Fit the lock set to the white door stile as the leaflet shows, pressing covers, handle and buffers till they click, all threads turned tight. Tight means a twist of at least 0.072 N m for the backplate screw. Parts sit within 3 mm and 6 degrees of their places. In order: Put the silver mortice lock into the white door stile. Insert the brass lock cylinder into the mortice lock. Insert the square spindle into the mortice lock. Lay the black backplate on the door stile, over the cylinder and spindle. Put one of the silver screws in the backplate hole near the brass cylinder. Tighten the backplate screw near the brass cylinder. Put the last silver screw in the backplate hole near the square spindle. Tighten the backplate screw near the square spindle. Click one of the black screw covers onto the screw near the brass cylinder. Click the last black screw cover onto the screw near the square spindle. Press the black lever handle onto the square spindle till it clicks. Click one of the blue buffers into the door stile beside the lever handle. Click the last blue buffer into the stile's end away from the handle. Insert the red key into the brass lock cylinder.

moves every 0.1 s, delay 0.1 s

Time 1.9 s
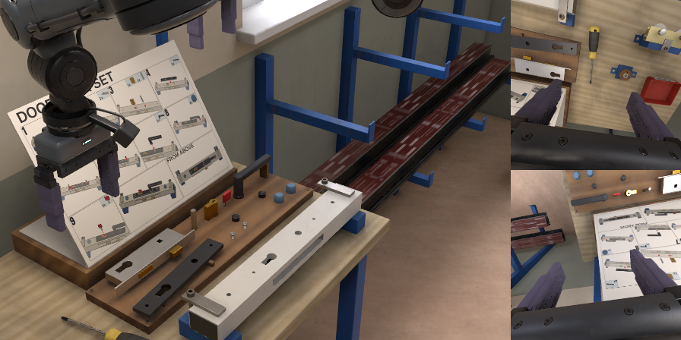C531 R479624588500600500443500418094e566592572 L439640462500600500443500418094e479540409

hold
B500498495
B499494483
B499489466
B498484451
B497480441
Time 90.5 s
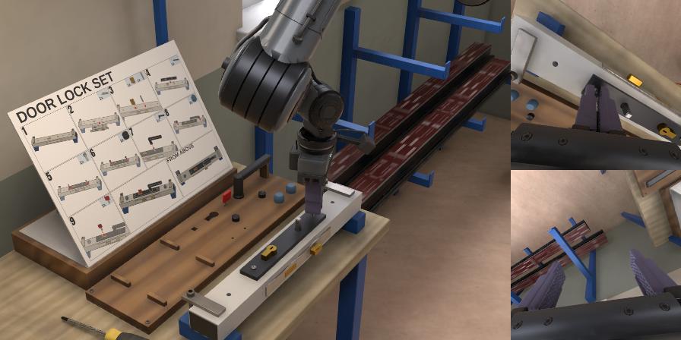C531 R532624634500600500416500445094e606592587 L527684524500600500476500403007e503588453

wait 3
L500501500
hold
L499501500
hold
L500501501
hold
L501501501
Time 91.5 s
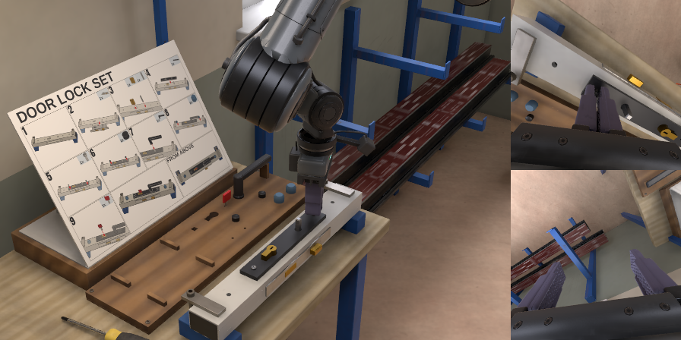C531 R532624634500600500416500445094e606592587 L527684524500600500476500403007e504588454

hold
L502501500
L502501499
hold
L501501498
hold
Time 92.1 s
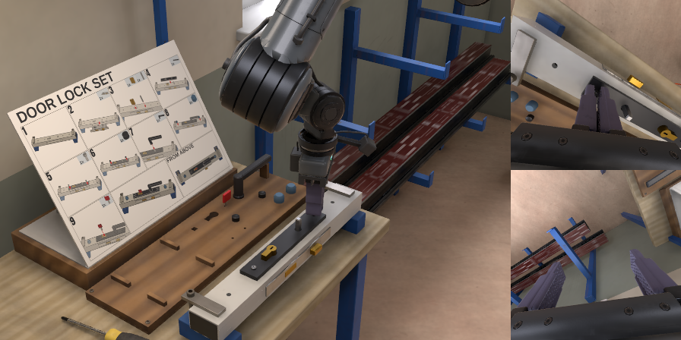C531 R532624634500600500416500445094e606592587 L528684524500600500476500403007e504588453

L499500499
hold
L499500500
hold
L498500501
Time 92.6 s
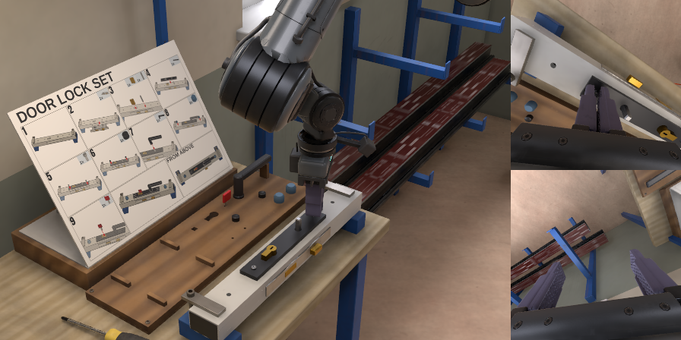C531 R532624634500600500416500445094e606592587 L527685524500600500476500403007e503588453

L499500501
hold
L500500501
hold
L500500500
hold
L500501500
hold
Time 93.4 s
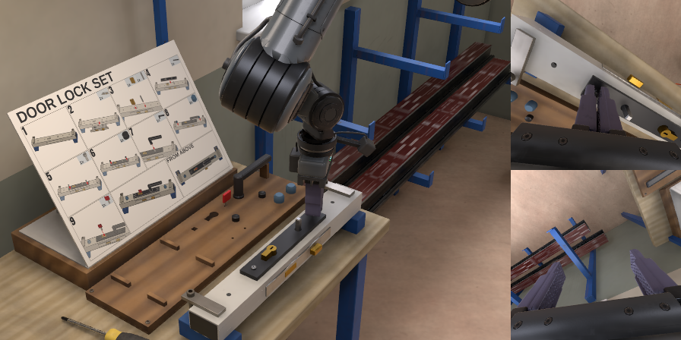C531 R532624634500600500416500445094e606592587 L527685524500600500476500403007e504588453

hold
hold
L500502500
L500503500500503500500
L500502500500522501500
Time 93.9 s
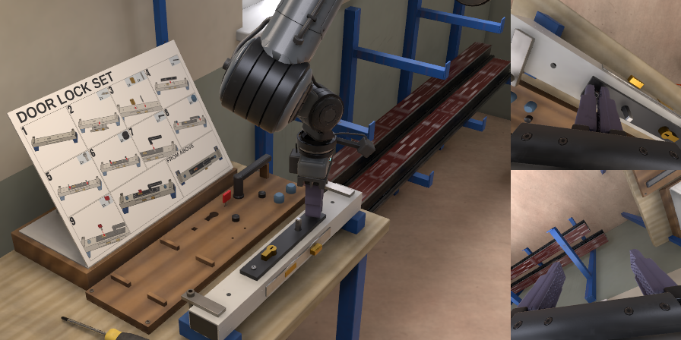C531 R532624634500600500416500445094e606592587 L528685524501600500475500403007e504588454

L500501500500542500500
L500501500500550500500e477491515
L500501500500551500500
L500501500500551500500
L500501500500551500500
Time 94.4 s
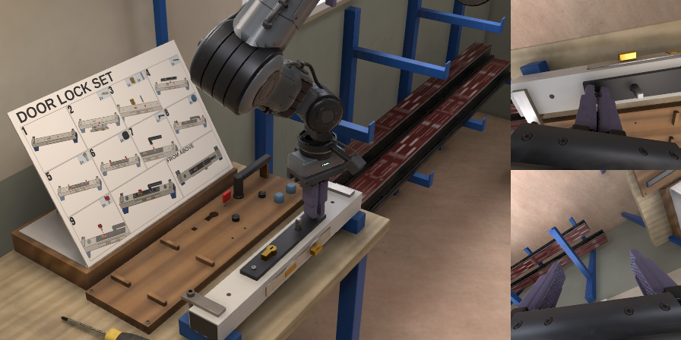C531 R532624634500600500416500445094e606592587 L528685524500600500412500452007e495585460

L500501500500551500500
L500501500500551500500
L499501500500551500500
L499501500500551500500e487493514
L499501500500551500500
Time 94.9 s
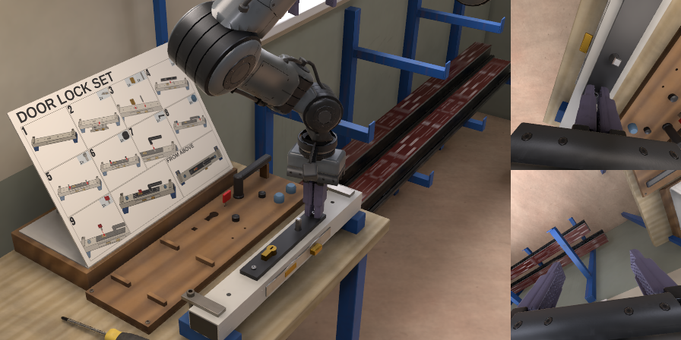C531 R532624634500600500416500445094e606592587 L528686524500600500412500547007e487581466

L499501500500551500500
L499501500500551500500
L499501500500551500500
L499501500500551500500
L499501500500551500500e491493514
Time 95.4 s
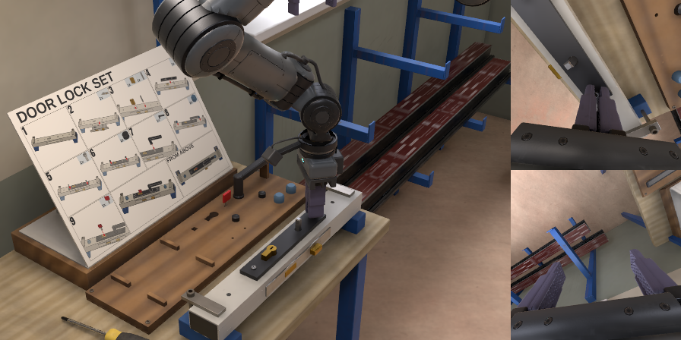C531 R532624634500600500416500445094e606592587 L528686524500600500491500600007e482578473

L499501500500551500500
L499501500500551500500
L499501500501551500500
L499501500501551500500
L499501500500551500500
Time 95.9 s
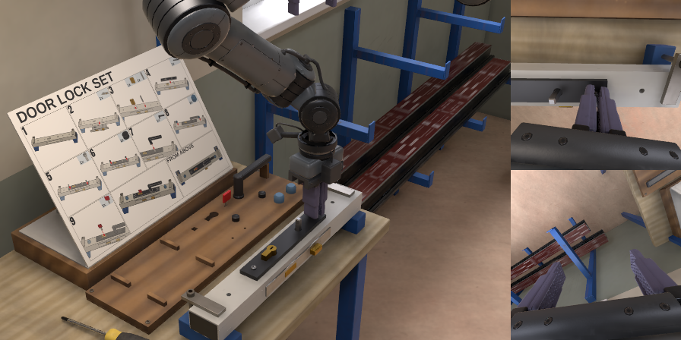C531 R532624634500600500416500445094e606592587 L528686524501600500578500562007e478574480

L499501501500551501500e494494518
L499501501500551500500
L499501501500551500500
L500501501501551500500
L500501501501551500500
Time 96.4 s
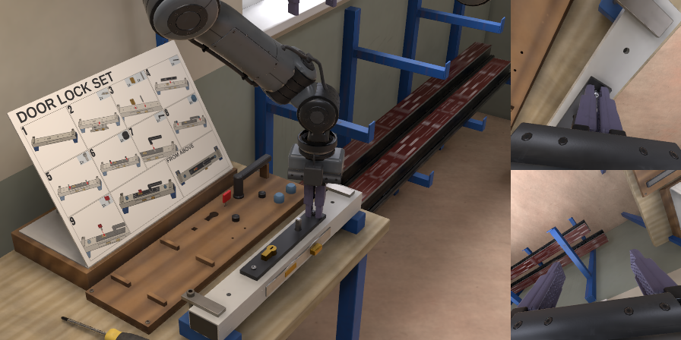C531 R532624634500600500416500445094e606592587 L528686524500600500595500469007e474571489

L500501501500551500500
L500501500500551500500e497493522
L500501500500551500500
L500501500500548500510
L500501500500530500507
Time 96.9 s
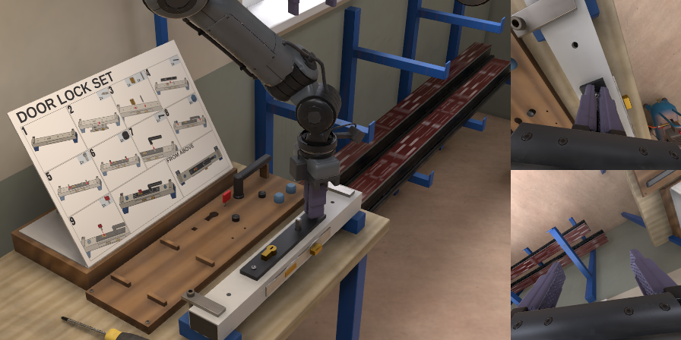C531 R532624634500600500416500445094e606592587 L528686524500600500527500404007e472567499

hold
hold
hold
L501500501
L501500501500496500500
